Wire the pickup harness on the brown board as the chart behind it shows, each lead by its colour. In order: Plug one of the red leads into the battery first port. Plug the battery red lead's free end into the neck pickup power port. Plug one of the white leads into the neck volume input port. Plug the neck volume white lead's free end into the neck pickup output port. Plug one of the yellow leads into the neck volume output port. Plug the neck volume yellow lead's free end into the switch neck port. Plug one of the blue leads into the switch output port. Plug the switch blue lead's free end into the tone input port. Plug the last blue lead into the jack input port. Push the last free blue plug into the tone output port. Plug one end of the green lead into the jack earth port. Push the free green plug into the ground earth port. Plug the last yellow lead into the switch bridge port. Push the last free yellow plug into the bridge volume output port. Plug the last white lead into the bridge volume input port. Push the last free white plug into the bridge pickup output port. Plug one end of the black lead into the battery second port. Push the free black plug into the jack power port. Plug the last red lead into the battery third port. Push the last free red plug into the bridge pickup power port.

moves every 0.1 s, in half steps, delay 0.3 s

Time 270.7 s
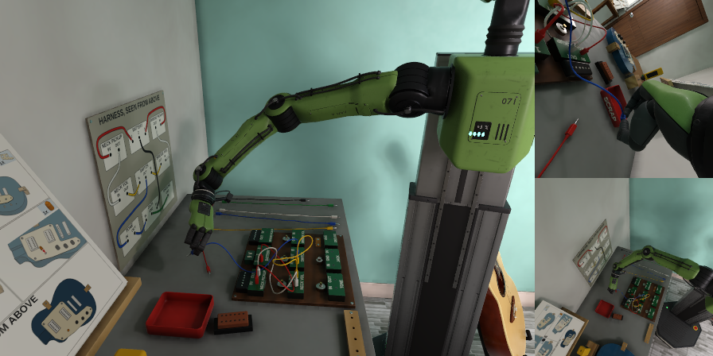C522 R446627440461586468534481408000t516535606i519554609m507545562r490544555e508545495

R504454501e500456500
R503452501e500456500
R503454501e500456500
R504454501e500456500
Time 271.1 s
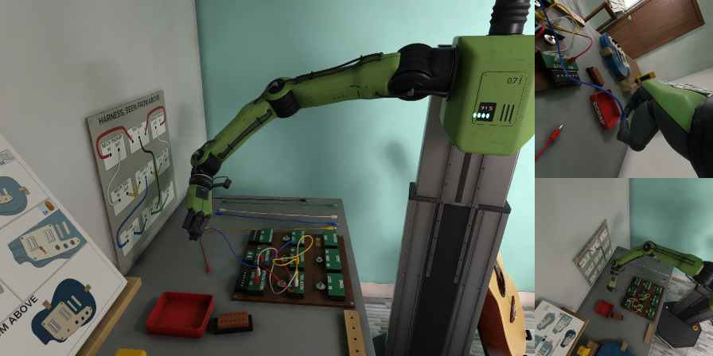C522 R446617440462586467534480408000t516535606i519554609m507545562r490544555e508536495

R504454501e500456500
R503458501e500458500
R503466501e503462503
R504480499e503478501
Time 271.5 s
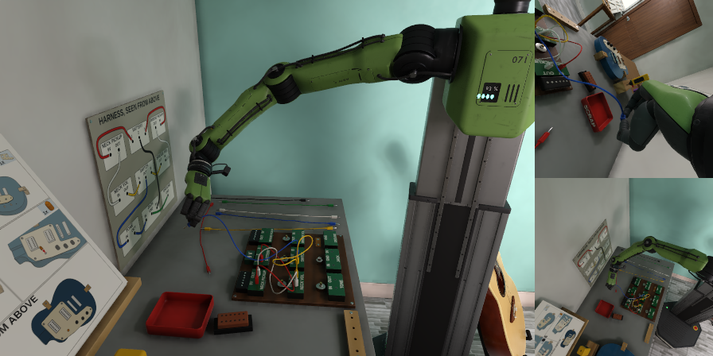C522 R446606440462586467534480408000t516535606i519554609m507545562r490544555e508524495

R502494499
hold
hold
hold
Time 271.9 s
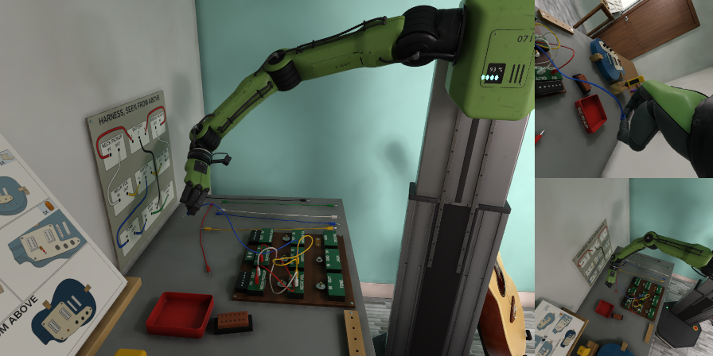C522 R446600440461586468534481408000t516535606i519554609m507545562r490544555e508519496

hold
R512488492499498490500
R522480484499498477500
R534478481498498469500
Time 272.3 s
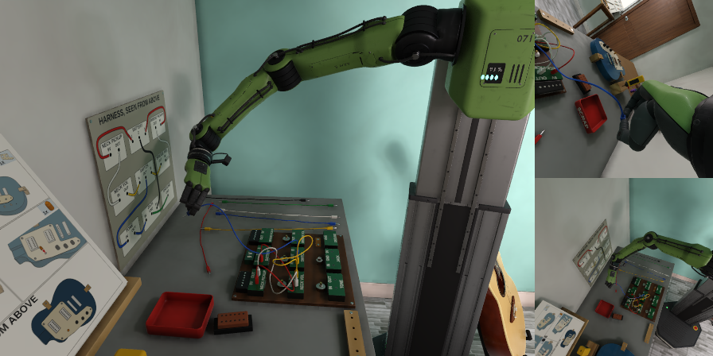C522 R446600440461586468534481408000t516535606i519554609m507545562r490544555e508519496

R542480480499496465500
R547484483501498464500
R551490484501500464500
R556498484503500463500
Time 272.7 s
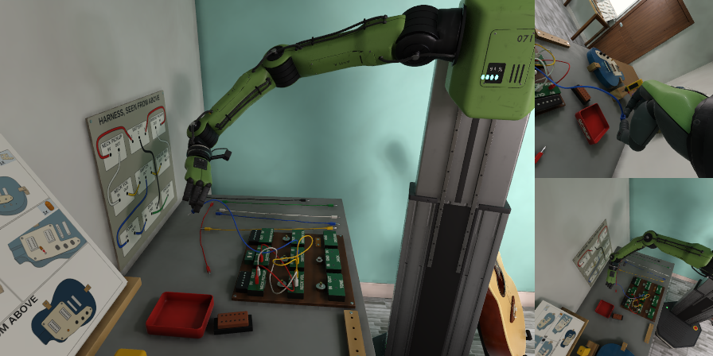C522 R452597437477591466531474409000t516535606i519554609m507545562r490544555e506515494

R558502486505502465500
R558506490505504465500
R561510493508506466500
R563516494508508466500i502490493r500500501
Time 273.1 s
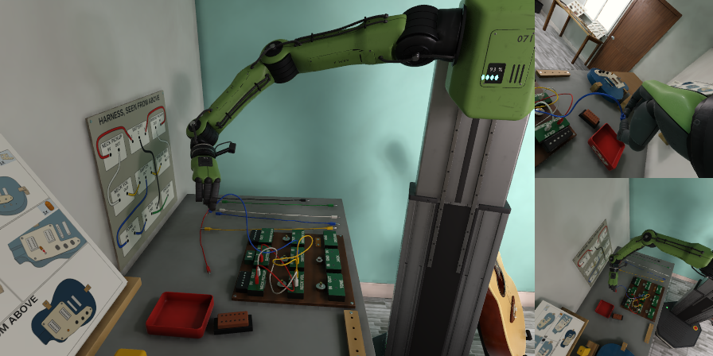C522 R463595433500595467524468408000t516535606i519554609m507545562r490544555e505513493

R561518495509510468500
R563520494511512467500
R565522494511514467500
R569526493509516470500
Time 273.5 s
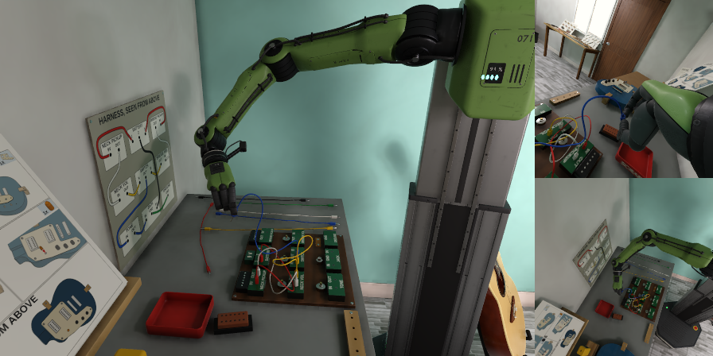C522 R477598432523593472511469406000t517535606i519554609m507545562r490544555e506512493

R575526491510518472500
R578524488508520472500t501511495i500489493
R584524486506522473500t502513494i501488492
R589524482504524473500t501511495i500489493
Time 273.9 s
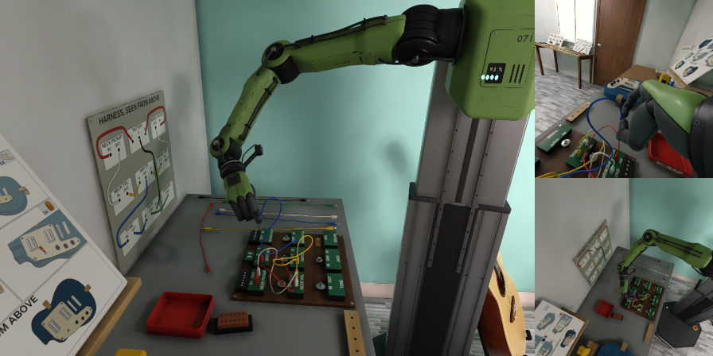C522 R493603430542587475494476403000t517535606i521554608m507545562r490544556e507514496

R591522477503526478500t502513493i502487491
R589522476503530482500t503515492i503485490
R581524476503532489500t503517490i503484488
R565524479506534494500t503519488i504482486
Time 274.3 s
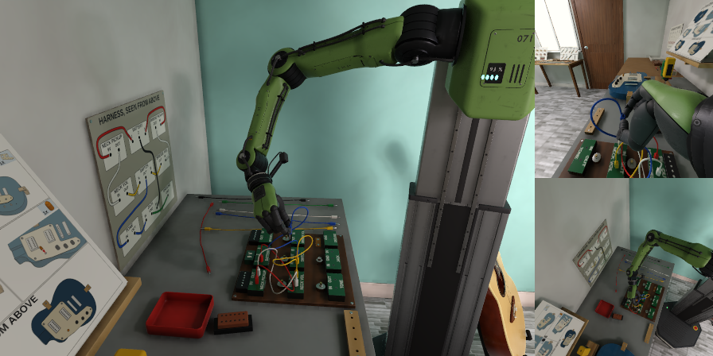C522 R512608427556578471473484405000t517535606i519554609m507545562r490544556e512520502

R551524484510534497500t504521487i505480484
R539526490510534499500
R530526495512532498500
R521526500514532498500t503519488i504482485
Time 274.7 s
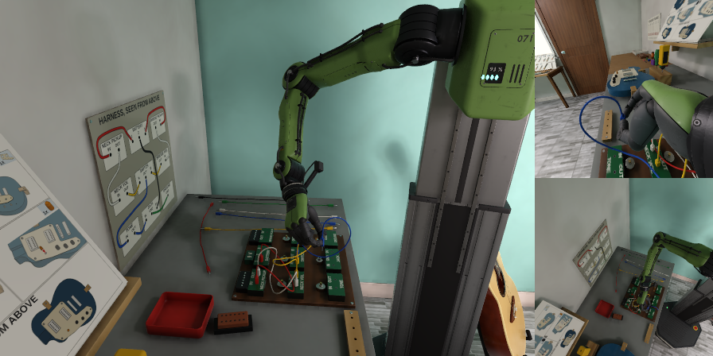C522 R529613422555573460450490414000t517535606i519554609m507545562r490544556e523530512

R514530504514532498500t502515491i503485489r500500499
R508544506508528499500t502510495i502489493m500501499
R504556505503522503500t502509495i502490493
R503558503499514504500
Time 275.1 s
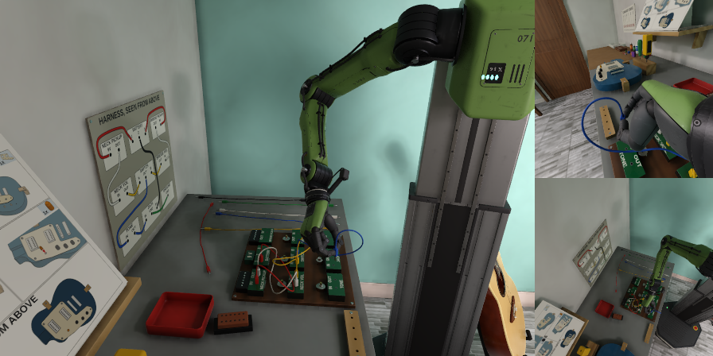C522 R536619420545577454429499429000t517535606i519554609m507545562r490544556e537540518

R505552503496508506500m500499501r500500501
R504540501497504505500
R502526499499502504500t502511494i503489492
R500512500t501510495i502490493
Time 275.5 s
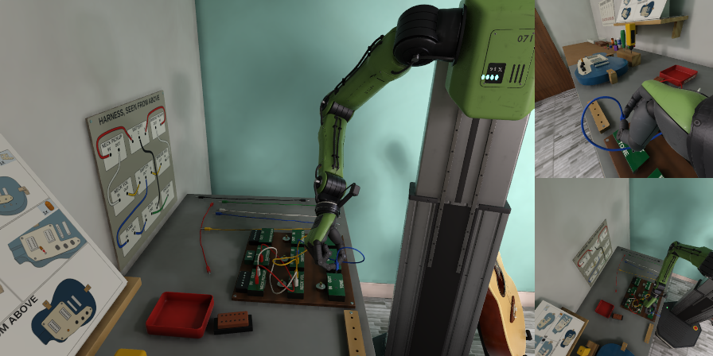C522 R537630421536579449418500442000t517535606i519554609m507546561r490544555e553552518

hold
hold
hold
hold
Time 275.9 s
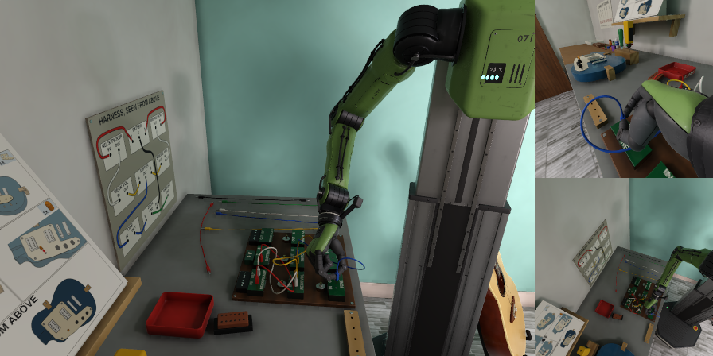C522 R537637421532579447417496444000t517535606i519554609m507545562r490544556e559557516

hold
hold
hold
Rt503509495
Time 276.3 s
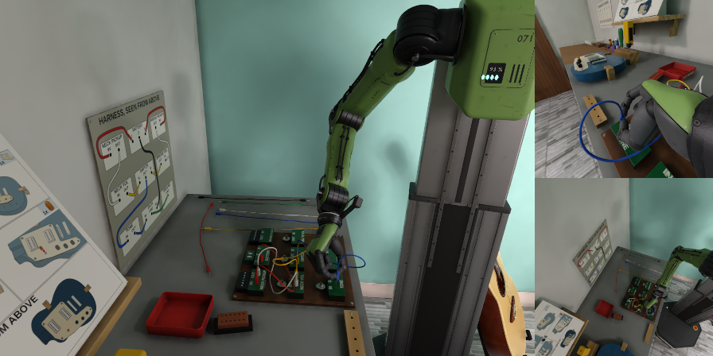C522 R537637421532579448417497444000t517535606i523554608m507545562r490544556e559557516

hold
hold
hold
R502508499501506497500
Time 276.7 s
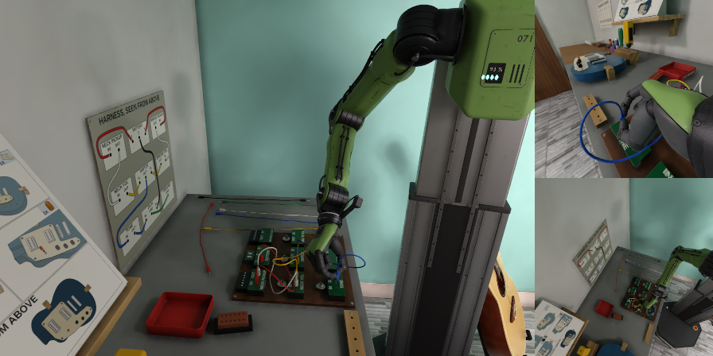C522 R537637421532579448417497444000t517535606i523553608m507545562r490544556e559557516

R504514501503510495500
R503514501501506496500
R500510500
R499508498500502500500
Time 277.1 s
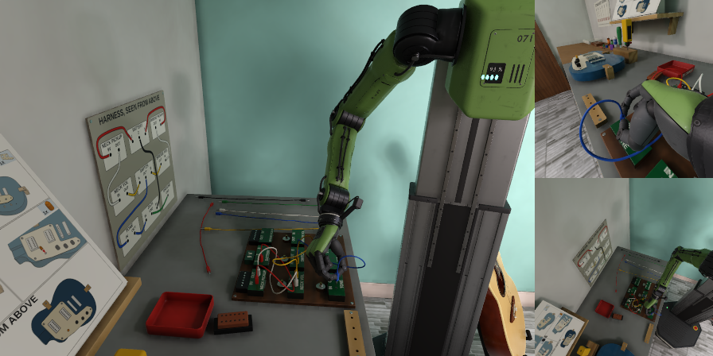C522 R537638421532579447416498446000t517535606i523553608m507545562r490544556e559558516

R500508500
R500508500500502500500t503510495
R500510500t503512494i498488492
Rt503514493i499486491
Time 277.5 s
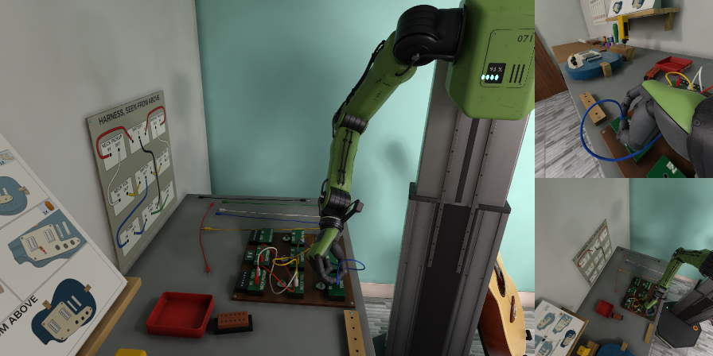C522 R537640421532578446414499448000t517535606i523554608m507545562r490544556e562559515

Rt503516492i500484490
Rt503518490i502483488
Rt504520489i504481486
Rt503521488i505481485
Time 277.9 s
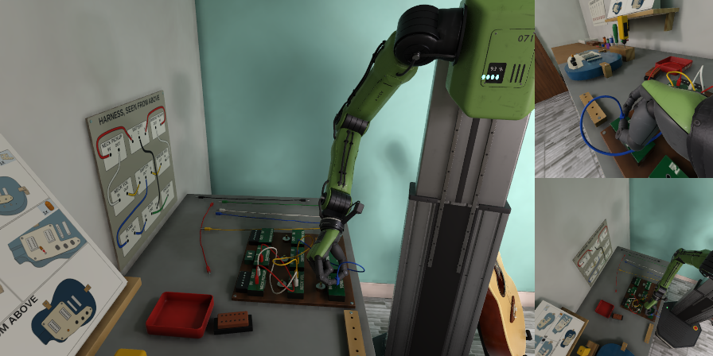C522 R537640420531578446414499449000t518535605i519555608m507545562r490544556e562560514

R501508504
Rt501521487i505479485
R501504504
R501498504502500499500
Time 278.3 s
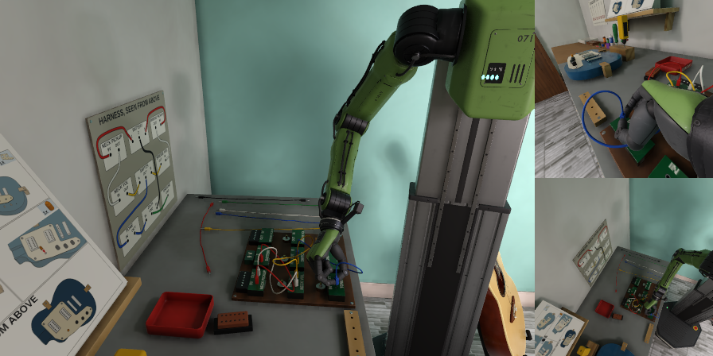C522 R537640421531578446414499449000t520535606i519555608m507545562r490544556e562560514

R501492504502498499500
R501482502500496500500
R502482499t500519489i504483487
Rt500514492i503486490m500501499r500500499
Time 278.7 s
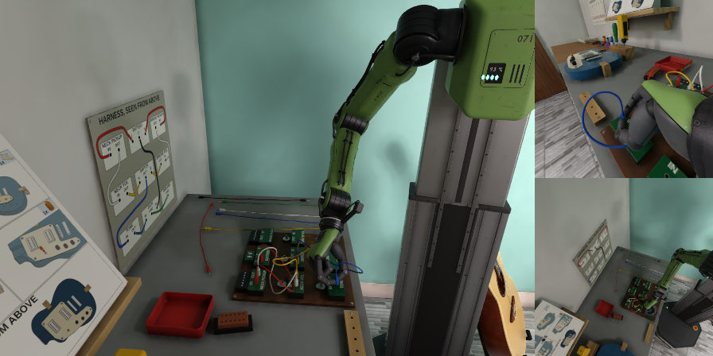C522 R537640421532578447414500449000t519535606i519554609m507545562r490544556e562560515

R500500500t499511495i502489493
hold
Rt501510495
hold
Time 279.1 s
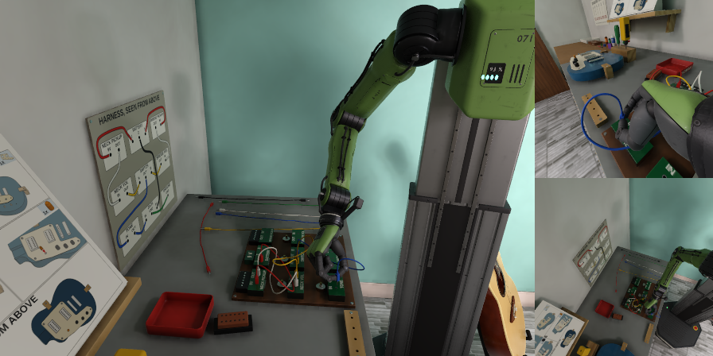C522 R538638421533578447415500447000t519535606i519554609m507546562r490544555e560558516

Rm500499501r500500501
hold
R500504500504502501500
R501508502508504499500
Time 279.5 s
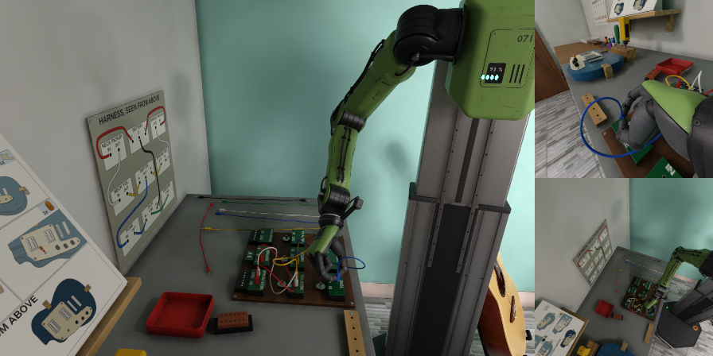C522 R538638421533578447415500447000t518535606i522554609m507546562r490544555e560558516

R501508502506504500500
R500508500t502510494i499489492
R500510500
R500510500500502500500
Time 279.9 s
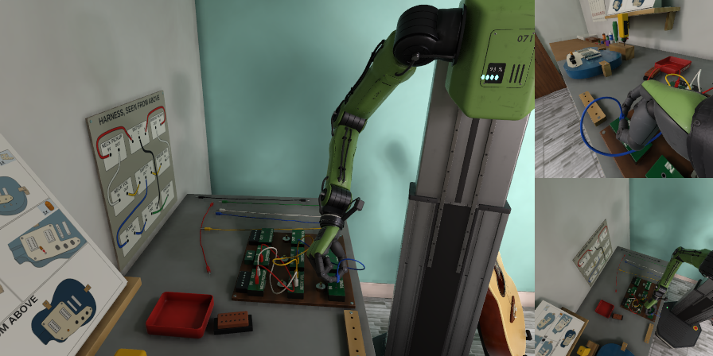C522 R538639421532580449414502449000t518535606i522554609m507545562r490544556e561558516

R500508500
R500510500t503512494i501488492
Rt503514493i501486491
Rt503517491i502484489
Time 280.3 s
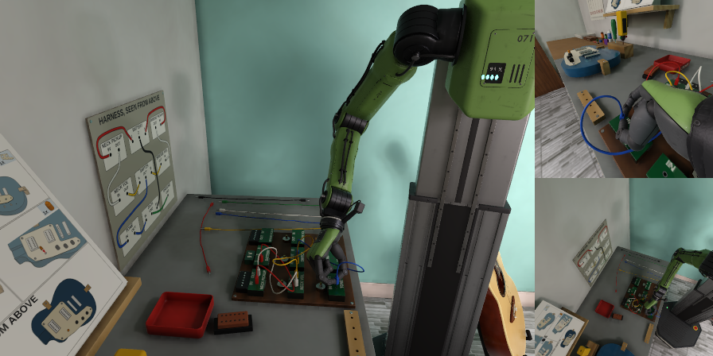C522 R537641421531580449413502450000t518535606i521554609m507545562r490544556e562560515

Rt503519489i504483488
Rt501521487i504480485
Rt501522486i504479484
Ri505479484
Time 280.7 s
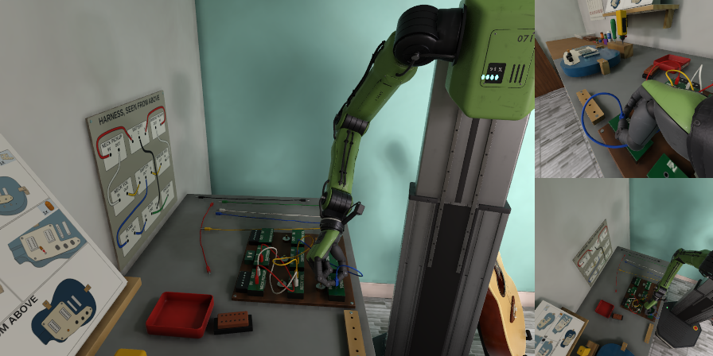C522 R537641421531580449413501450000t519535606i519554609m507545562r490544556e562560514

hold
R503504501
R503506501
R503506503500502500500
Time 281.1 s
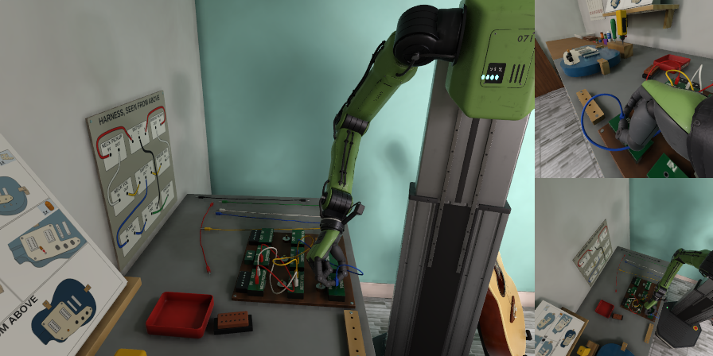C522 R537641421531580449413501450000t518535606i519554609m507545562r490544556e562560514

R503508503
hold
R503508503
hold
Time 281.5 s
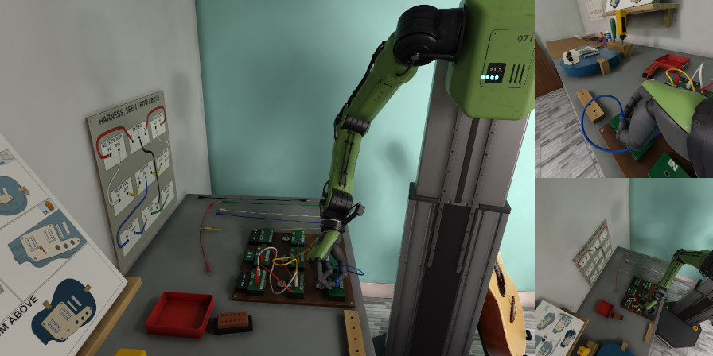C522 R537642421530580449413501450000t518535606i519555609m507545562r490544556e563561514

hold
R501504502
R501502502500500500500t502517490i503483488
Rt501506497i501494496
Rt500499500i500501500
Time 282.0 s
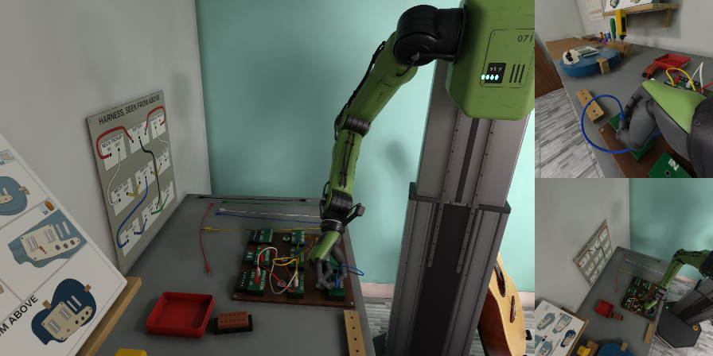C522 R537642421530580449413501451000t518535606i519555609m507545562r490544556e563561514

Rt500498500i499502500
Rt500496501i500503500
Rt500495500i499504500
Rt500495501i499508499m500499505r500498504
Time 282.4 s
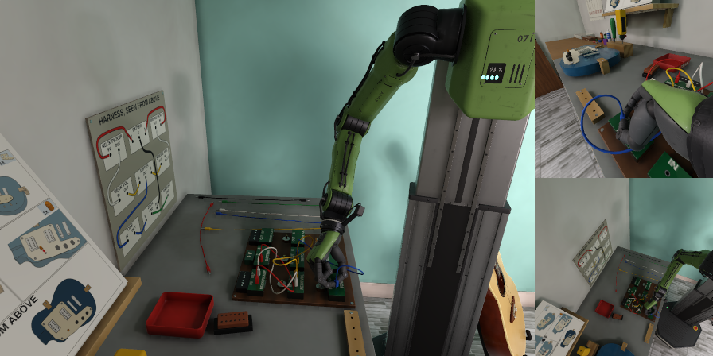C522 R537642421530580448413501450000t518535606i519555609m507545562r490544556e563561514

R500498500t500499500i499506499m500499506r500499505
Rt500501500i500503499m499500507r500499505
Rm499500506r500499505
Rt500501500m500500505r500499504
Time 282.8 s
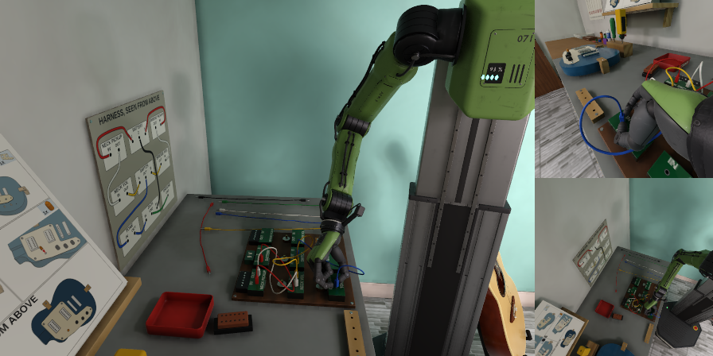C522 R537643421530580449413501451009t518529607i518562608m507544565r490542558e563561514

Rr500499504
Rm500500502
hold
hold
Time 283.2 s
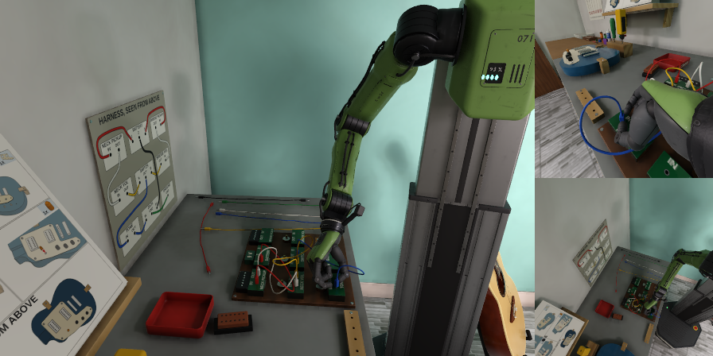C522 R537642421531580449413501450008t518531606i518564608m506544573r490541564e563561514

R501498497503498503500
R503496497504496505500
R505494496504496505500
R506494498503498503500
R504496499503498501500
hold
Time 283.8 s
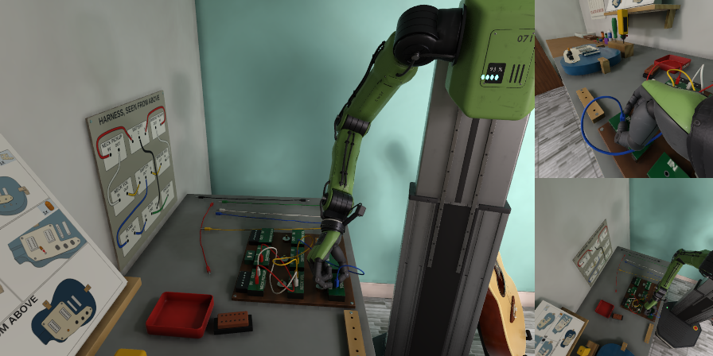C522 R538642421530582450414500449008t518531607i518564608m506544574r490541566e563561514

hold
hold
Rt500505500i501495500
hold
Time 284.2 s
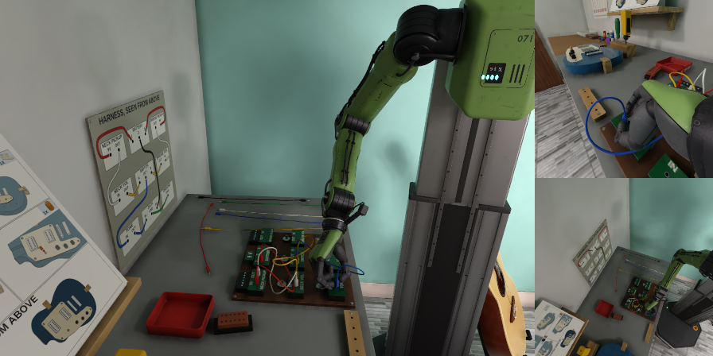C522 R538641421529583452415500448008t518531607i518564608m506544574r490541566e563561514

Ri500495500
Ri500495500
Ri500495500
Rt500497499i500499499
Rt500506496i501493496m500500499r500500499
